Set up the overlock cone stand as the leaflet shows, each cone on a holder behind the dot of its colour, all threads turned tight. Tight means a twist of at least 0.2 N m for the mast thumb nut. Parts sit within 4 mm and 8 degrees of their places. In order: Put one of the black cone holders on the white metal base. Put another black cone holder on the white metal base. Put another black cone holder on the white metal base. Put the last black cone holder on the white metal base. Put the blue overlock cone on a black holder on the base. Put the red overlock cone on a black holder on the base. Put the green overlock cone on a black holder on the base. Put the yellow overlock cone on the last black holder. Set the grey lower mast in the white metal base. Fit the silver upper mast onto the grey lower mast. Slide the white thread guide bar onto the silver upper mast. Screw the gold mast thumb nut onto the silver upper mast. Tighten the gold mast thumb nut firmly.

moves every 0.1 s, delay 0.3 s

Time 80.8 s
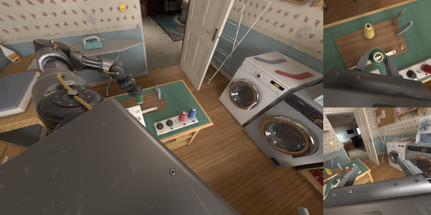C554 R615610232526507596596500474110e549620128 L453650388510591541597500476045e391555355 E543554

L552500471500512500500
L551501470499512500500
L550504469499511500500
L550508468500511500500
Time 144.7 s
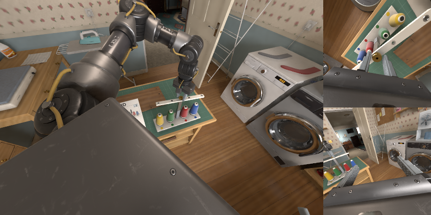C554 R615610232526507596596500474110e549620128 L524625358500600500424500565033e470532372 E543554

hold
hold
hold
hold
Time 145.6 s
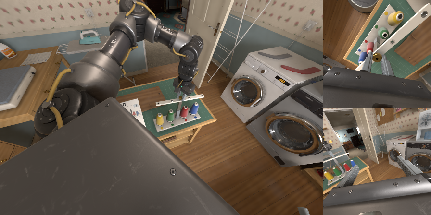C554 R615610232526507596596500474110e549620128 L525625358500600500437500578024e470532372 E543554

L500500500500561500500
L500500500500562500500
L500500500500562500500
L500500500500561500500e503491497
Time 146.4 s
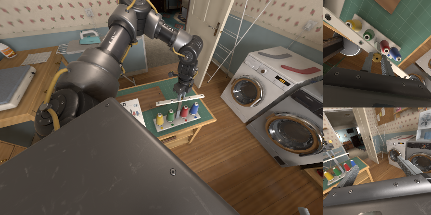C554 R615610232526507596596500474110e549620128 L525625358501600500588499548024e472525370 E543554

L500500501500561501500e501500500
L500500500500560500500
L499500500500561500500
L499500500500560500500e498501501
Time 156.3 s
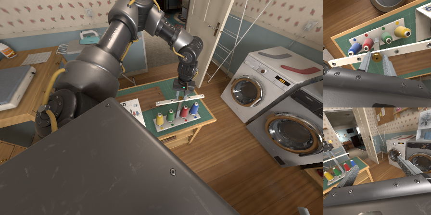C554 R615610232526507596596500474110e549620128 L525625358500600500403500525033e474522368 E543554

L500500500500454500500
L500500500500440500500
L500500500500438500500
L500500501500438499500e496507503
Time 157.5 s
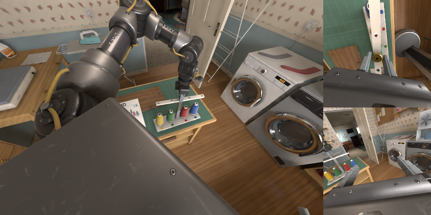C554 R615610232526507596596500474110e549620128 L524625358500600500502500400033e472528370 E543554

L500500500500439499500
L500500500500439500500
L500500500500439500500
L500500500500439500500e500499500
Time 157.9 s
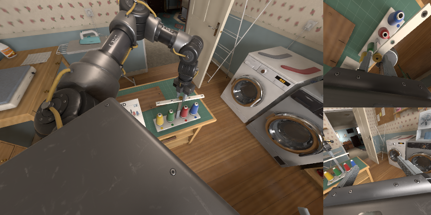C554 R615610232526507596596500474110e549620128 L525625358500600500576500434033e471531371 E543554

L500500500500439500500e501494499
L500500499500438500500
L500499499500438500500e499503501
L499500500500439499500e497503501
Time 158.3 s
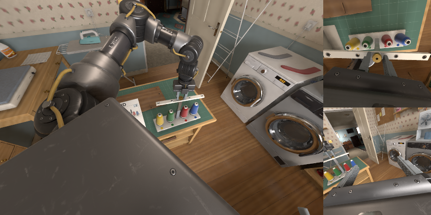C554 R615610232526507596596500474110e549620128 L525625358500600500599500511033e470533372 E543554

L500500501500439499500e500495499
L500500500500439500500
L500499500500442500500
L500500499500458500500e499503501
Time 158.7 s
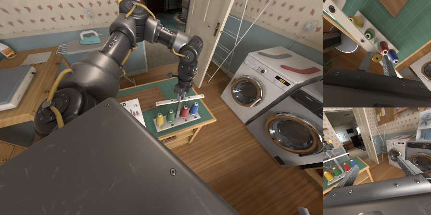C554 R615610232526507596596500474110e549620128 L524625358501600501559499581033e470533372 E543554

L500500500500478500500
hold
hold
L500500500
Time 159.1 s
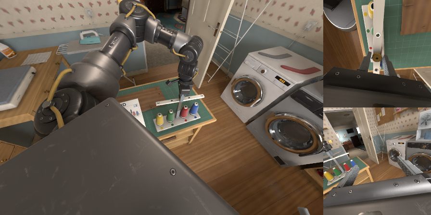C554 R615610232526507596596500474110e549620128 L525625358500600501494499600033e470533372 E543554

L500500500500500500479
hold
hold
hold
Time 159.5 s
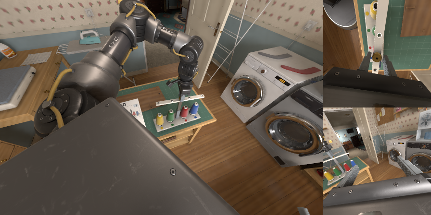C554 R615610232526507596596500474110e549620128 L525625358500600501492499600033e470533372 E543554

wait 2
L500500500500518500500
L500500500500537500500
L500500500500548500500
L500500500500548500500e502493498
L500500500500548500500
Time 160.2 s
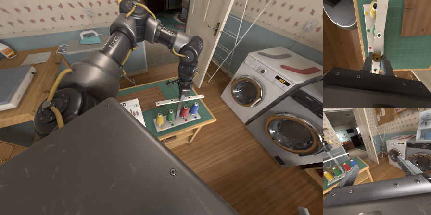C554 R615610232526507596596500474110e549620128 L525625358500600501499499600025e470533372 E543554

L500500500500548500500
L500500500500549501500
L500500500500548501500e503493498
L500500500500545500500
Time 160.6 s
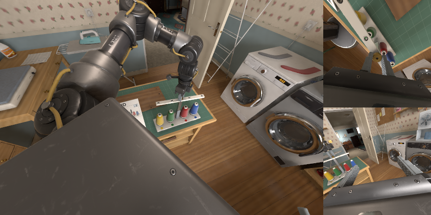C554 R615610232526507596596500474110e549620128 L525625358501600500566499575025e470530371 E543554

L499500500500541500500
L499500500500540500500
L500500500500539500500e502493498
L500500500500538500500
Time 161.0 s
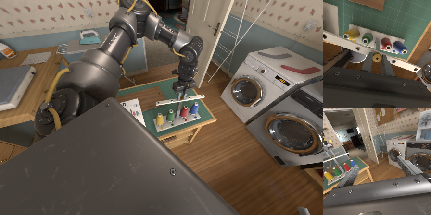C554 R615610232526507596596500474110e549620128 L525625358500600500596500529025e471529371 E543554

L500500500501539501500
L500500500501539500500
L500500500500539500500
L500500501500538500500e504494497
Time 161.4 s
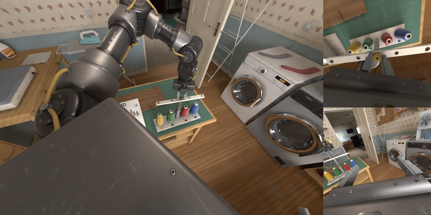C554 R615610232526507596596500474110e549620128 L525625358501600500597499476025e472527370 E543554

L500500500500538500500
L500500500500539500500
L500500500500539500500e499504501
L500500500500539500500
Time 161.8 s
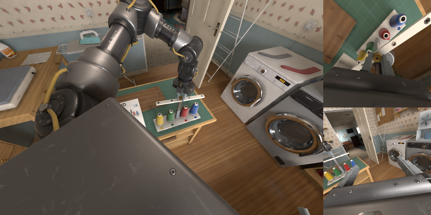C554 R615610232526507596596500474110e549620128 L525625358500600500572500431025e473525369 E543554

L499500500500538500500
L499500500500539500500
L500500500501538500500
L500500500501530501500
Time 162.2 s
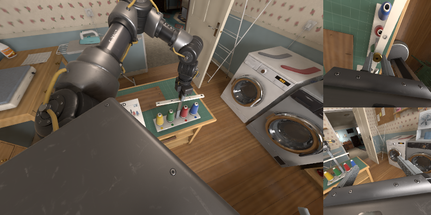C554 R615610232526507596596500474110e549620128 L525625358500600500522500402024e472524369 E543554

L500500500500497500500
hold
hold
hold
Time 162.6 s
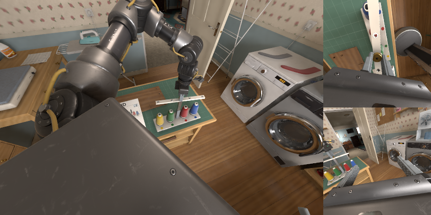C554 R615610232526507596596500474110e549620128 L525625358500600501480501402024e473524369 E543554

hold
L500500500500506500500
L500500500500512500500
L500500500500515500500
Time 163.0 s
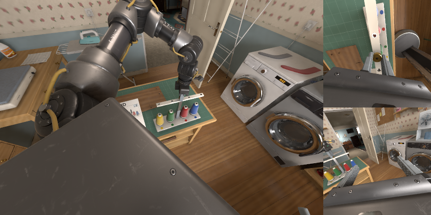C554 R615610232526507596596500474110e549620128 L525625358501600500493500400023e473524369 E543554

L500500500500514500500
L500500500500513500500
L500500500500511500500
L500500500500508500500e497504502
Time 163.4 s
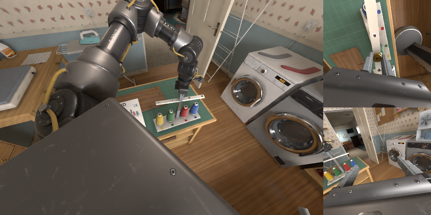C554 R615610232526507596596500474110e549620128 L525625358500600500481500402023e473524369 E543554

L500500500500506500500
L500500500500504500500
hold
hold
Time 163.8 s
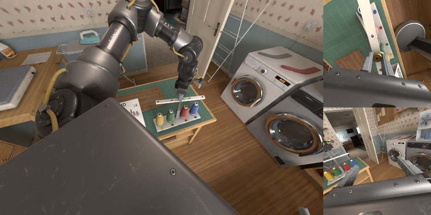C554 R615610232526507596596500474110e549620128 L525625358500600500468500405024e473524369 E543554

L500500500500495500500
L500500500500488500500
L500500500500486500500
L500500500500488500500
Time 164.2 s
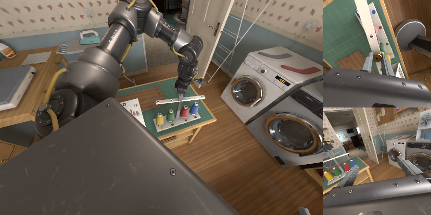C554 R615610232526507596596500474110e549620128 L525625358500600500465500406024e472525369 E543554

L500500500500492500500
hold
hold
hold
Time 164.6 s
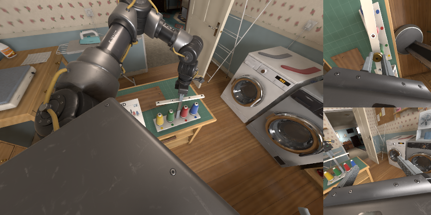C554 R615610232526507596596500474110e549620128 L525625358500600500480500402024e472526370 E543554

L500500500500497500500
L500500500500493500500
L500500500500491500500
L500500500500493500500
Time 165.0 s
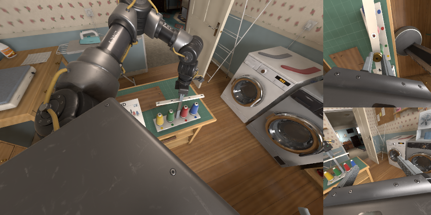C554 R615610232526507596596500474110e549620128 L525625358500600500484500401023e472526370 E543554

L499500500500496500500
hold
hold
L500500500
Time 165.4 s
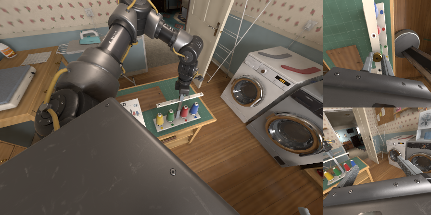C554 R615610232526507596596500474110e549620128 L525625358500600500494500400023e472526370 E543554

hold
L500500500500500500527
hold
hold
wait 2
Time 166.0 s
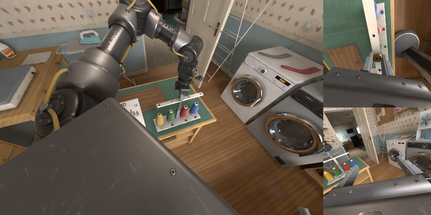C554 R615610232526507596596500474110e549620128 L525625358500600500494500400023e472526370 E543554

hold
L500494500
L500484500
L494473500
L483465501
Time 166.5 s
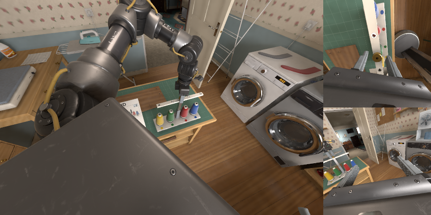C554 R615610232526507596596500474110e549620128 L525625358501600500494500400050e472526370 E543554

L469465503
L457472504
L451480505
L451483505
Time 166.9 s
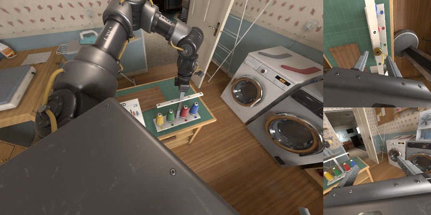C554 R615610232526507596596500474110e549620128 L520614358501600500494500400050e463519369 E543554

L459486504
L470490502
L483494501
L492497501
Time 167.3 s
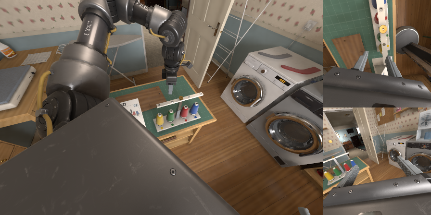C554 R616610232526507596596500474110e549620128 L505607360501600500494500400050e448517369 E543554

hold
hold
hold
hold
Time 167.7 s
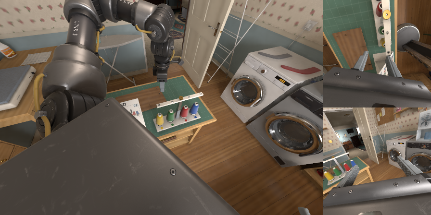C554 R616610232526507596596500474110e549620128 L496604361501600500494500400050e438517369 E543554

hold
hold
hold
hold
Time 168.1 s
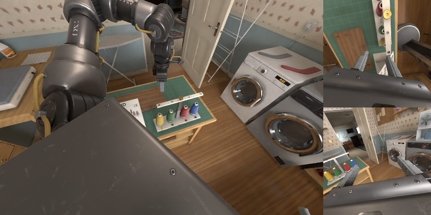C554 R615610232526507596596500474110e549620128 L496604361501600500494500400050e438517369 E543554

hold
hold
hold
hold
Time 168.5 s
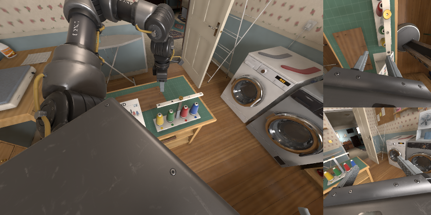C554 R615610232526507596596500474110e549620128 L496604361500600500494500400050e438516369 E543554

done
